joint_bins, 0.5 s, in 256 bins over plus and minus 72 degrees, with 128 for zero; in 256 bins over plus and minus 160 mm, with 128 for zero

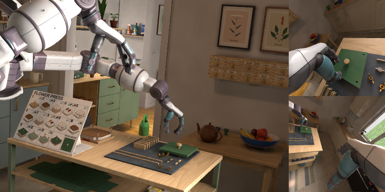R joints 96 105 -40 124 -79 88 -157, 393 -514 533, 1 -1 -100, 100 0 1, 119, tips 21 -14 152, 30 130 154, 6 130 155. L joints 105 21 -106 64 70 -56 56, 929 72 122, -9 1 -100, -100 -4 9, 36, tips 21 -31 152, 33 -87 154, 9 -88 154. Torso joints 532. Base. Camera 69 -1783 687, 34 92 -18, 94 -33 8

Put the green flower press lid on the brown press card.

128 128 128 128 128 128 128 255 128 128 128 128 128 128 128 128 128 122 120 128 115 125 141 120 91 128 131 129 129 127 129 128 127 129 128 128 128 128
